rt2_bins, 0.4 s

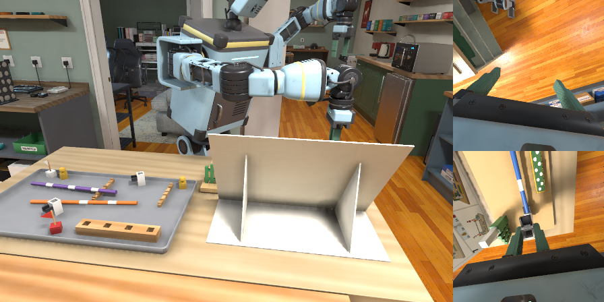R 595 -108 1001, -1 0 -100, -58 81 0, 22. L 347 430 1230, 0 0 -100, 0 100 0, 110. Base. Camera 918 -953 1339, -62 68 -40, 73 68 1

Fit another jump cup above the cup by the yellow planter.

0 128 128 111 128 128 128 254 128 128 128 128 128 128 0 128 128 128
